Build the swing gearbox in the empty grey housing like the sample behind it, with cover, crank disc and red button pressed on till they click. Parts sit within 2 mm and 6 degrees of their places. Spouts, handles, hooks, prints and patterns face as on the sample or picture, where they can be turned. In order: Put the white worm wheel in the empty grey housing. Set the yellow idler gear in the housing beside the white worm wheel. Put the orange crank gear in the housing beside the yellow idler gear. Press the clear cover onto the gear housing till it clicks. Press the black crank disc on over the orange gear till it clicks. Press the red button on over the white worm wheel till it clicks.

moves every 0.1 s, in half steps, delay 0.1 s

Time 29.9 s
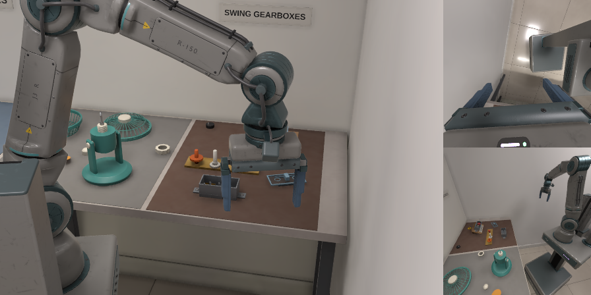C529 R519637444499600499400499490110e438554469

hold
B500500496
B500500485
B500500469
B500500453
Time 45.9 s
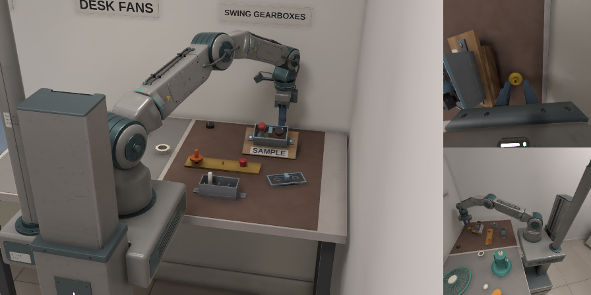C529 R556705659500600500521500598026e497619599

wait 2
R501508496
R502518494
R502530494
R501536496
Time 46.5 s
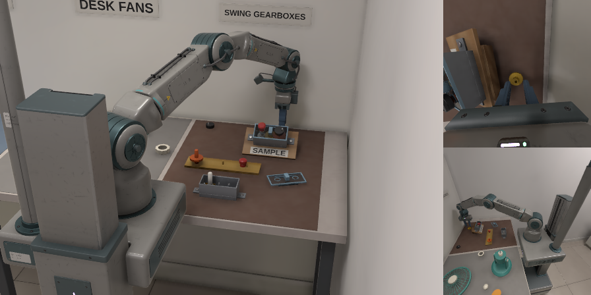C529 R556706659500600500521500598026e497619599

R501530498
R501520498
R500508500
hold
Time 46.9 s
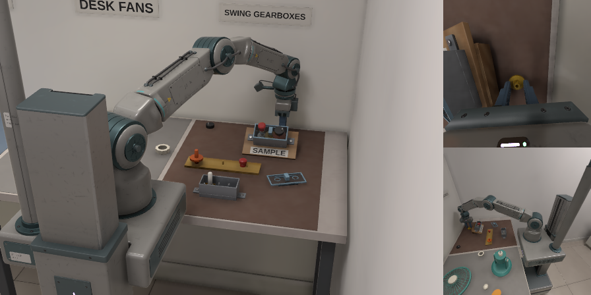C529 R556712658500600501521499598026e498622599

hold
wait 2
R500500500498500499474
hold
hold
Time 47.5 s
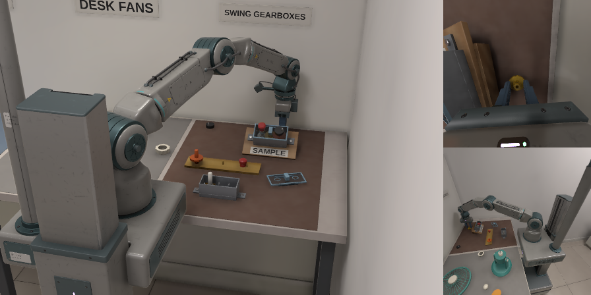C529 R556712658500600500521500598014e498623599

hold
R500494500
R500484500
R499464498
R496442493
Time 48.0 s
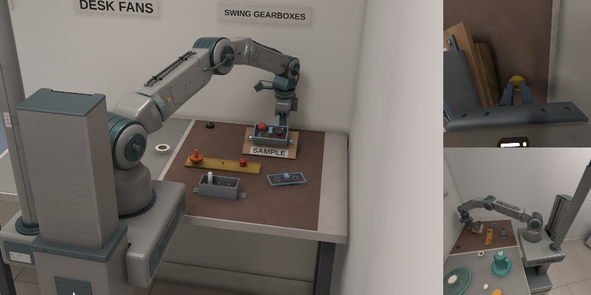C529 R556711658500600500521500598013e498622599

R489422482
R478410464
R464410445
R456418430e461380449
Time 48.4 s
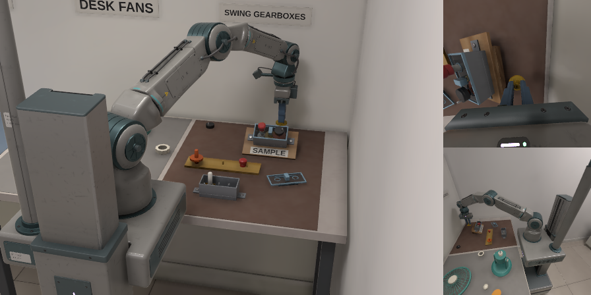C529 R554697655500600500521500598013e494609596

R451430420
R447442413
R444452410
R443460407
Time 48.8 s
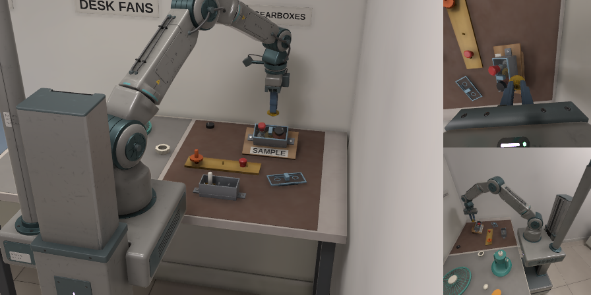C529 R544682640501600500521500598013e485585585

R441468405
R440474402
R440482402
R440488402
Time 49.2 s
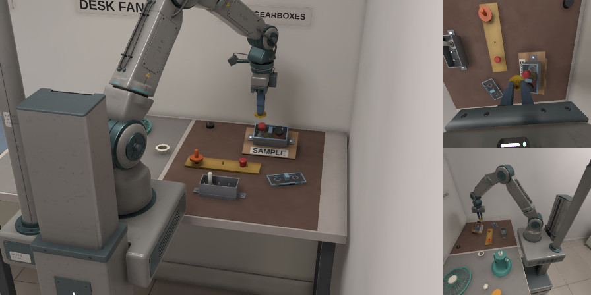C529 R532675621501600500521500598013e475569571

R440496400
R439502400
R440510402
R442520403
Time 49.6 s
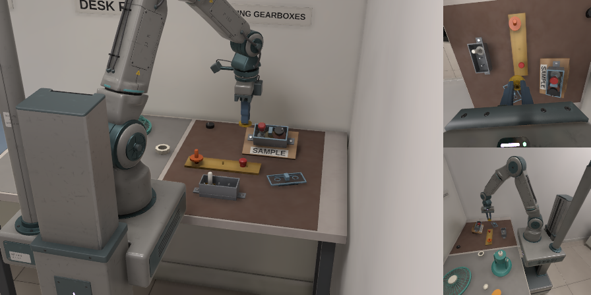C529 R520674601500600500521500598013e466560557

R443534405
R446548410
R454560425
R467568444
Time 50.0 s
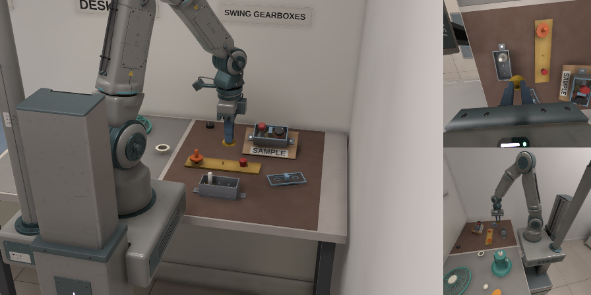C529 R508680582500600500521500598013e460555547

R479566464
R489554482
R494538492
R499522498
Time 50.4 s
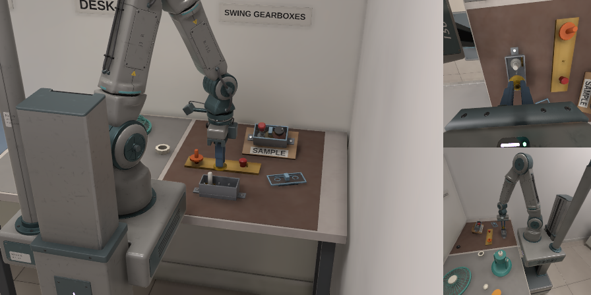C529 R503693573500600500521500598013e465557550

R500510500
hold
hold
R500500500
hold
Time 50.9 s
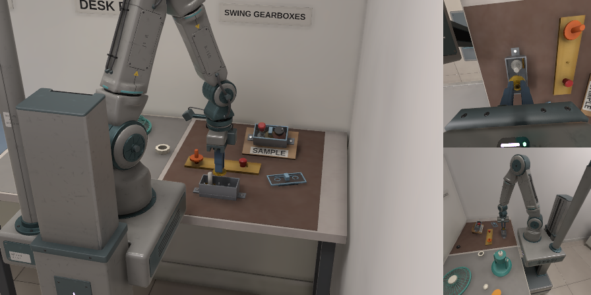C529 R502696573500600500521500598013e467559553

hold
R499508502
R499518504
R499526504
R500528500
R500524500
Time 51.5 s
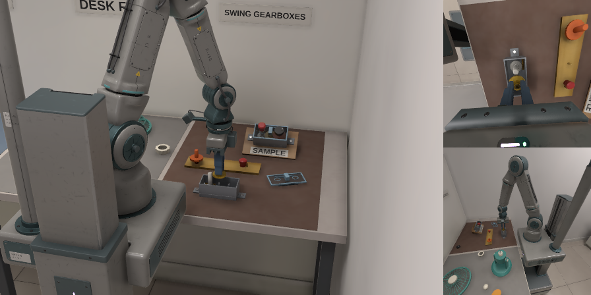C529 R502699574500600500521500598013e470560555

R500518500
R500514500
R500514500
R500518500
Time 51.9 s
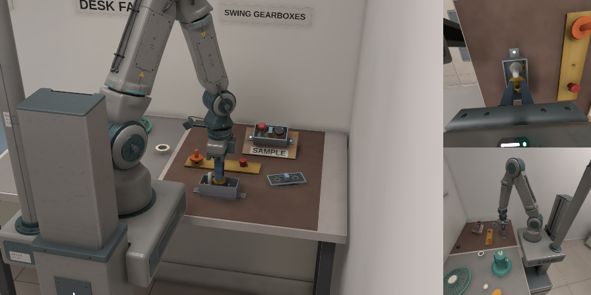C529 R502703573500600500521500598013e473562558

R500520500
R500520500
R500518500
R500514500
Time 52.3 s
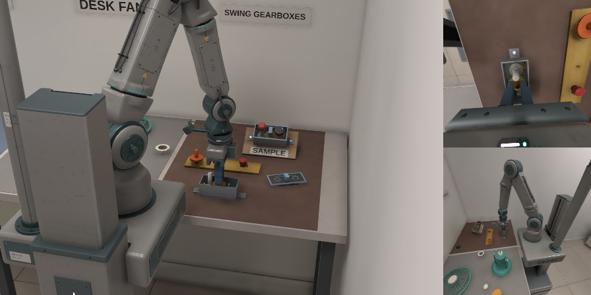C529 R502707573500600500521500598013e477565560

R502510501
hold
R500504500
hold
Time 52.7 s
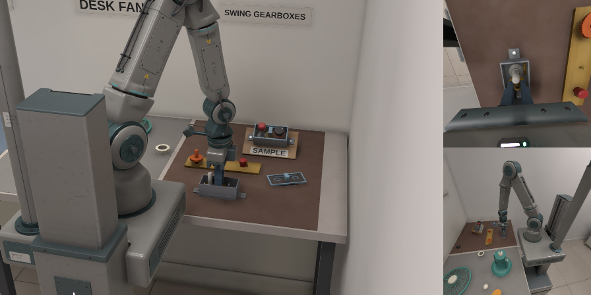C529 R502709573500600500521500598013e479566561

hold
R500504500500500500510
R500504500500500500508
hold
hold
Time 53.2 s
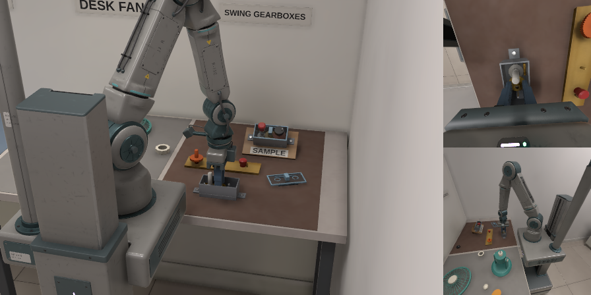C529 R502709574500600500521500598021e479566561

R500494500
R500484500
R500464500
R500442500
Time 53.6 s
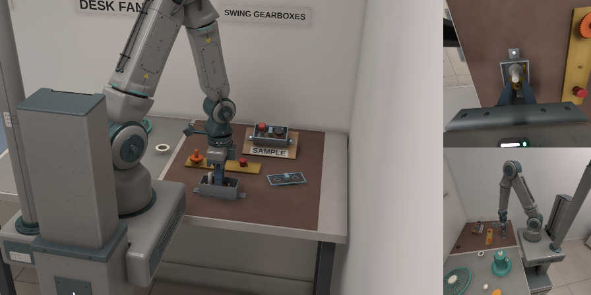C529 R502707574500600500521500598021e478565560

R500428500
R500428500
R500440500
R500460500
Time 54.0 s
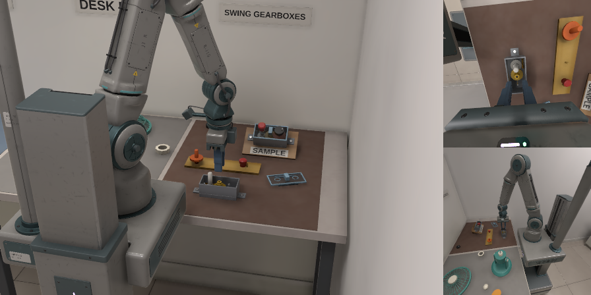C529 R502694574500600500521500598021e466558552

R500478500
R500492500
hold
hold
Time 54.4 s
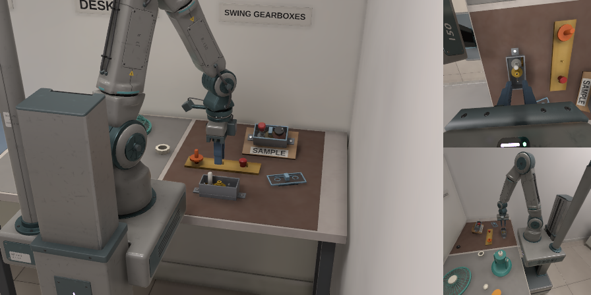C529 R502689573500600500521500598021e462556548

B496500504
B484500513
B471499524
B465499530
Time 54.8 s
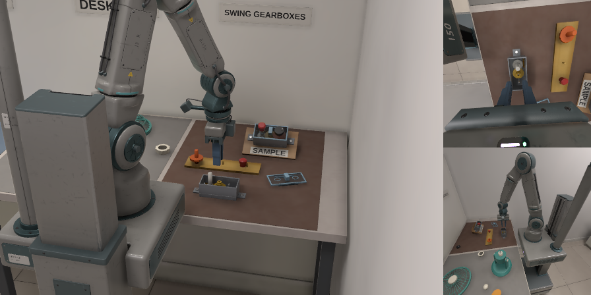C529 R500690572500600500519500598021e461556546

R499498497 B472499524
B486500510
hold
hold
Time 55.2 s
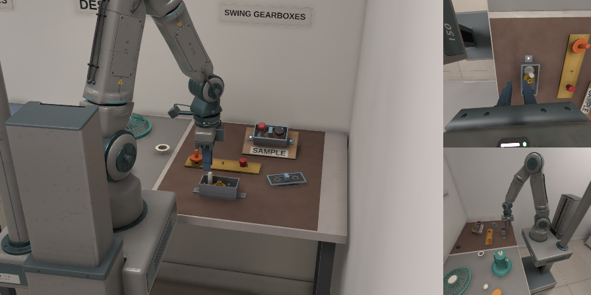C529 R494689565500600500513500599021e456556537

hold
hold
hold
R498500510
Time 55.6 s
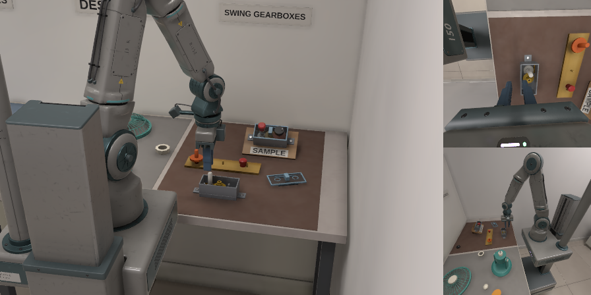C529 R495689565500600500514500599021e456556537

R494500521
R490502543500502500500
R485504563
R480506585500504500500
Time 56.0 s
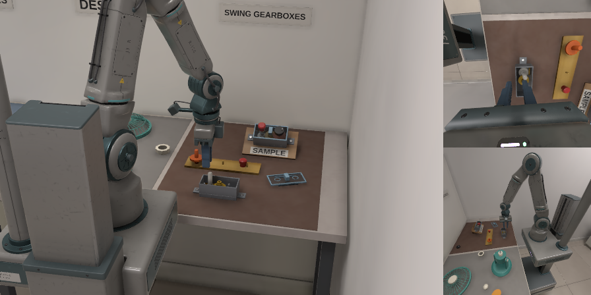C529 R494690571500600500515500599021e456557539

R477506598500504500500
R476508607500504500500
R475512608502504501500
R477516605502506501500
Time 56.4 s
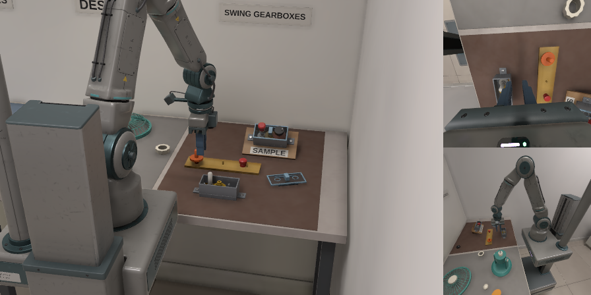C529 R489691591500600499517501599021e455560550

R478518596
R482522581500504500500
R484524563
R492522538
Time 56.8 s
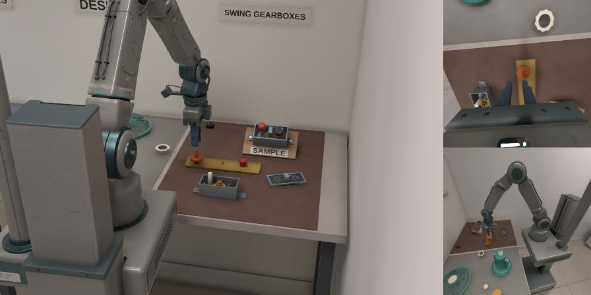C529 R485695609500600499520501598021e454567563

R497518518502500501500
R500510506
hold
hold
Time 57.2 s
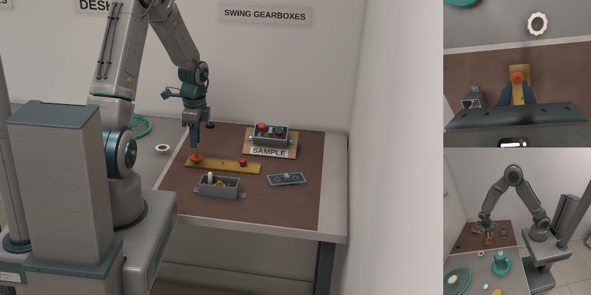C529 R485698613500600500520500598021e454570568

hold
hold
R503508499
R504518500
R504532500
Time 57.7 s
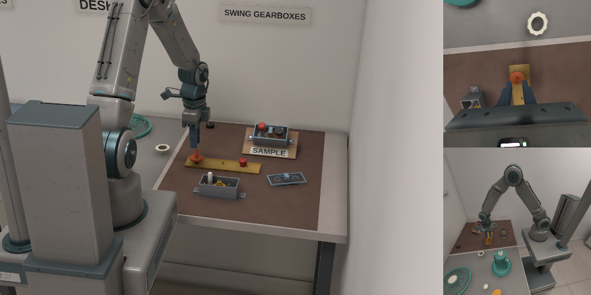C529 R485699613500600500520500598021e454570568

R504536501
R500530500
R500520500
hold
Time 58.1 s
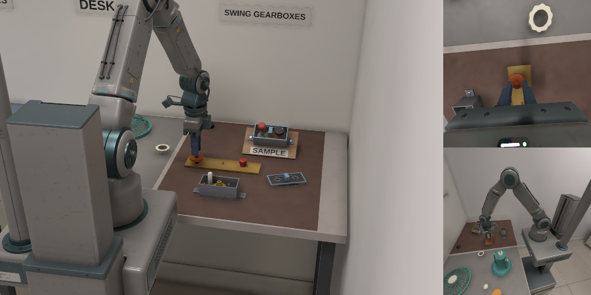C529 R485706613500600500520500598021e456574572

hold
hold
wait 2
R500500500500500500478
hold
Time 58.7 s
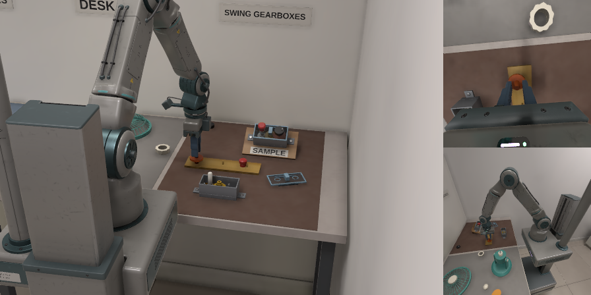C529 R485706613500600500520500598020e457574572

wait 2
R500496500
R500486500
R505472493
R512458479
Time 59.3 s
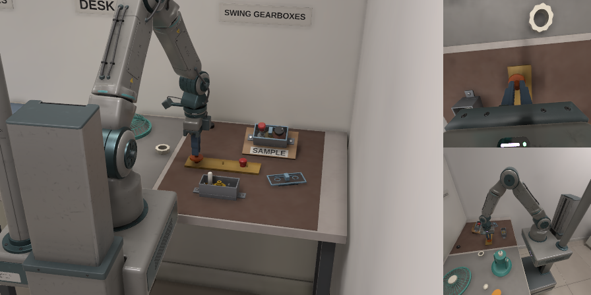C529 R485705613500600500520500598010e456574572

R525454456
R541458432
R550468414
R555476408
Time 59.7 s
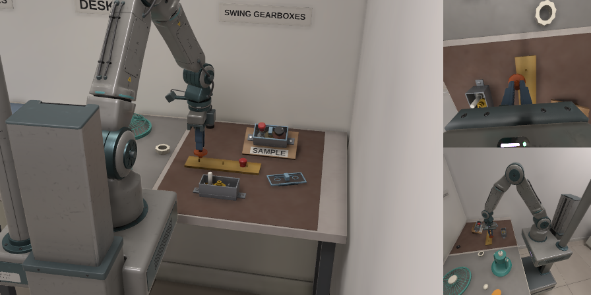C529 R490697605500600500520500598010e457568563

R556484406
R556490406
R552496411
R547500424
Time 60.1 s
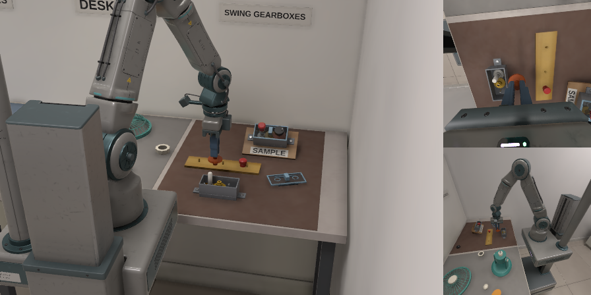C529 R501693586500600500520500598010e462563552

R536508441
R525514458
R516516474
R509512488
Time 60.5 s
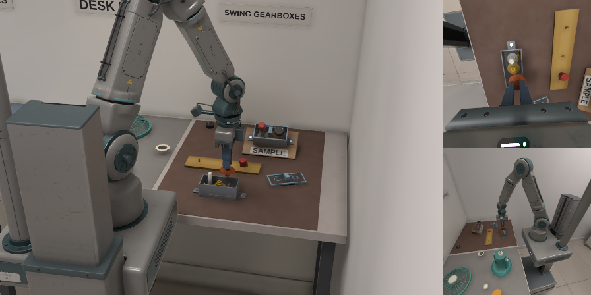C529 R508694574499600500521500598010e466562547

R501508496
hold
hold
hold
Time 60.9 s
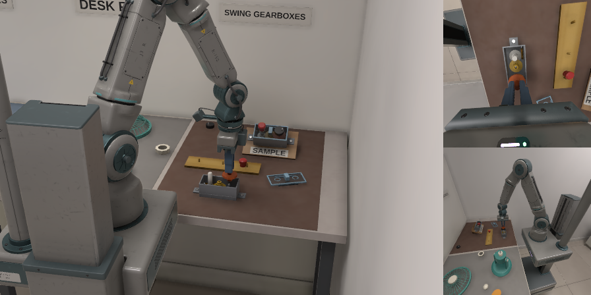C529 R509696572500600500520500598010e468563548

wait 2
R500506500
R498512499
R498516499
R497514501
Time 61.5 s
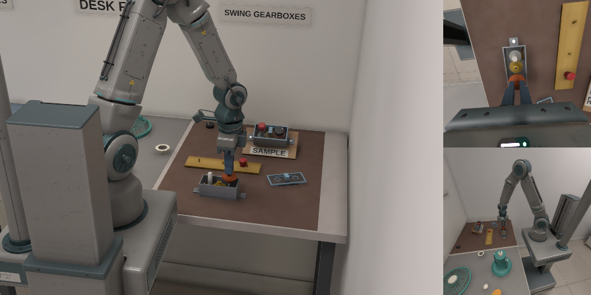C529 R509698572500600500520500598010e469563549

R499514502
R500514500
R500516500
R500518500
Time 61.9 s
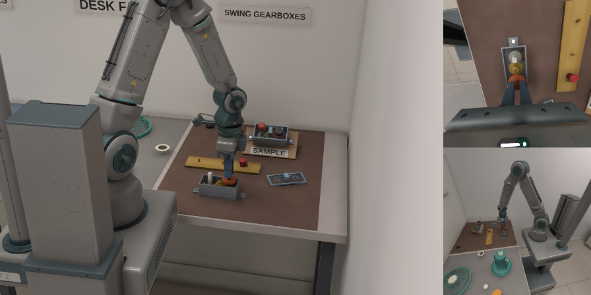C529 R509701572499600500520500598010e471565550

R500520500
R502518501
R500514500
R500510500
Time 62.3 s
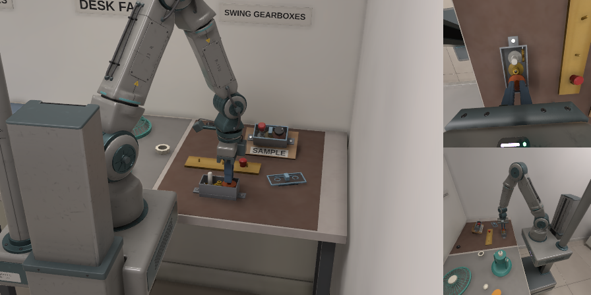C529 R509704572499600500520500598010e473567552

R500506500
hold
hold
R500502500500500500526
hold
